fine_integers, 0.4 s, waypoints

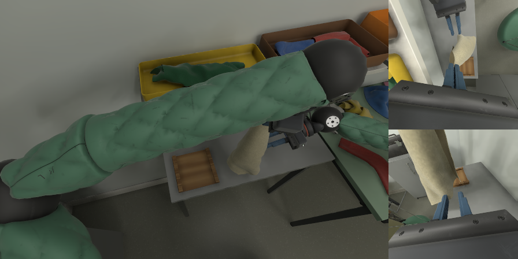R 671 -95 147, 2 91 -41, 100 -1 2, 24. L 633 -14 367, 28 -4 -96, -88 38 -27, 2. Base. Camera 417 211 748, 52 -9 -85, -21 -98 -3
67125,-9517,14695,-15142,-15283,-10032,2387,63349,-1421,36700,-16140,24287,-2776,167,0,0,0

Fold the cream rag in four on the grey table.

67058,-9482,14734,-15144,-15285,-10032,2387,63335,-1416,36709,-16160,24277,-2776,27,-7,1,0
